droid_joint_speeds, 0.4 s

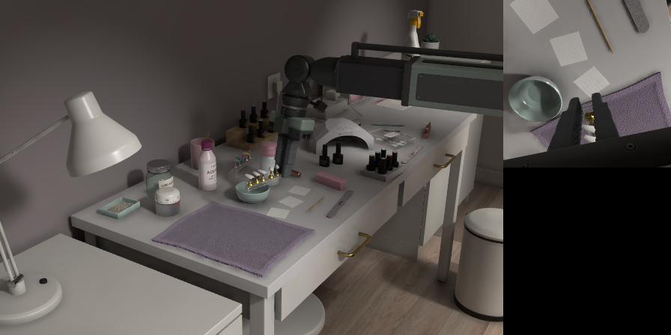R joints -9 135 12 -85 -69, 711 155 105, 5 22 -97, -97 23 0, 16. Torso joints 604. Camera -47 1411 709, 52 -77 -38, -83 -56 0

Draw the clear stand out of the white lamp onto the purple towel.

[-0.28, 0.112, 0.01, -0.06, -0.20, 0.91, 0.003]
